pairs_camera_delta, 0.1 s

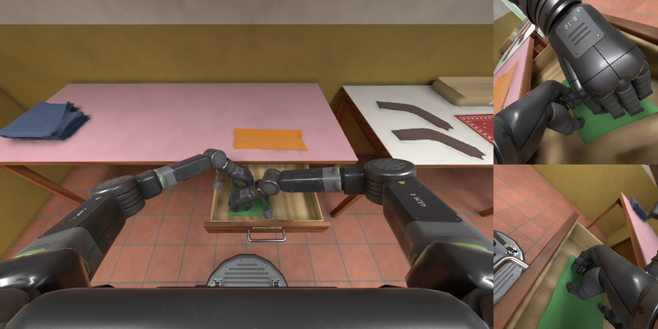R -23 188 700, -1 60 80, -100 1 -2, 27, tips 15 26 125, 21 67 125, 4 68 125, -12 68 121, -28 69 109. L -19 107 763, -2 61 80, -100 -1 -2, 26, tips 15 -26 125, 21 -67 126, 4 -67 126, -12 -68 122, -28 -70 109. Base. Head 0 52. Camera 1413, 0 -61 -80

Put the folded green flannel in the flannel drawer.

R: position x=+0 y=+0 z=+1 grip=+1 thumb thumb_x=+0 thumb_y=+0 thumb_z=+0 index index_x=+0 index_y=+0 index_z=+1 middle middle_x=+0 middle_y=-1 middle_z=+0 ring ring_x=+0 ring_y=+0 ring_z=+0 little little_x=+0 little_y=+0 little_z=+0 | L: position x=+0 y=+0 z=+1 grip=-1 thumb thumb_x=+0 thumb_y=+0 thumb_z=+0 index index_x=+0 index_y=+0 index_z=+0 middle middle_x=+0 middle_y=-1 middle_z=-1 ring ring_x=+0 ring_y=+0 ring_z=+0 little little_x=+0 little_y=+0 little_z=+0 | base forward=+0 left=+0 turn_left=+0.0 | head pan=+0.1 tilt=-0.1
